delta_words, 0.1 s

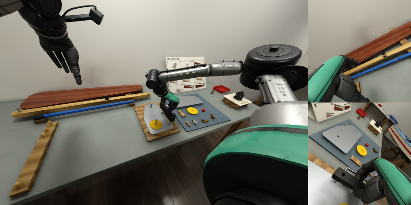R 100 356 439, 1 100 0, 92 -1 39, 19, tips 14 29 124, 24 63 126, 6 63 126, -10 43 56, -22 42 51. L -264 154 355, 0 100 0, 57 0 -82, 96, tips 15 12 123, 21 -106 124, 4 -106 125, -13 -107 122, -28 -104 102. Base. Head -35 30. Camera 447, 4 58 81, 100 -8 0

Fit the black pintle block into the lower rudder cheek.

R left 4 down 13 near 4 tipaway 0 close 15t502521493i499489496m499490496r500500500l501499501 L right 0
